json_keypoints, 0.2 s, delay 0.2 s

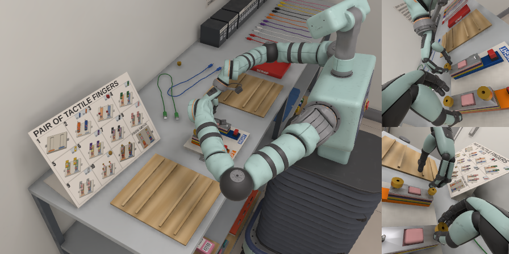R 471 122 927, -11 13 -98, 65 76 3, 15, tips 12 25 104, 18 51 105, 3 54 105. L 444 236 950, 0 0 -100, -50 87 0, 42, tips 13 -11 105, 18 -66 105, 4 -67 105. Base. Camera 18 1099 1847, 35 -65 -68, -87 -49 1
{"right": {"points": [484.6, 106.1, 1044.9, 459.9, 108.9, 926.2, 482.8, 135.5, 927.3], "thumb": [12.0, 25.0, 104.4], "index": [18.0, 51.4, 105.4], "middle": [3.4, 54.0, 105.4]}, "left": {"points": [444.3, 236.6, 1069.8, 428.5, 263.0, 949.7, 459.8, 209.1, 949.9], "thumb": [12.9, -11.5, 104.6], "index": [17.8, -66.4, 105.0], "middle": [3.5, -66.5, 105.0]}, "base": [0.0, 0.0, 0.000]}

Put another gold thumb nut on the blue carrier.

{"right": {"points": [484.4, 104.6, 1043.3, 464.5, 113.1, 924.8, 477.7, 128.4, 925.4], "thumb": [14.0, 38.0, 100.4], "index": [17.4, 42.9, 102.5], "middle": [3.9, 48.8, 103.1]}, "left": {"points": [444.3, 236.2, 1069.9, 428.5, 262.6, 949.8, 459.8, 208.7, 950.0], "thumb": [12.9, -11.7, 103.8], "index": [17.7, -66.6, 105.0], "middle": [3.6, -66.0, 104.9]}, "base": [0.0, -0.2, 0.000]}
